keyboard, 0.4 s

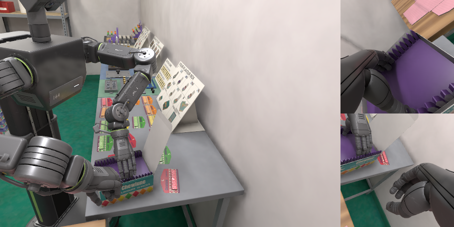R -129 429 346, 0 100 0, 72 0 70, 13, tips 13 26 105, 20 52 105, 5 52 105, -8 33 56, -18 32 50. L -142 566 581, 1 100 -1, -38 1 93, 81, tips 11 5 103, 17 -98 99, 4 -91 102, -10 -97 98, -24 -98 78. Base. Camera 643, 3 49 87, 100 -6 0

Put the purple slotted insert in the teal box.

R> x1 L> f12 w1
